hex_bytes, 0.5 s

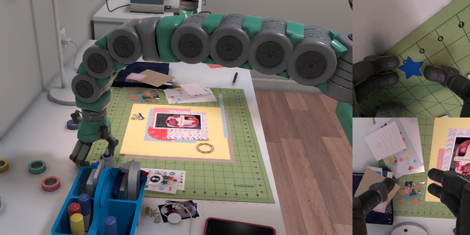R 49 452 1253, -1 100 4, 5 4 -100, 45, tips 0 -31 146, 12 30 146, -12 31 147. L -186 624 851, -3 100 1, 65 1 76, 29, tips 0 24 129, 12 -22 131, -12 -23 131. Camera 1377, 2 49 87, 100 -4 0

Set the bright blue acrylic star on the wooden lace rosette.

800800800800800800A408008008008008008008008008007FF7FF8227F27C8832D0E8007B47FF8008457FB80084B7FB
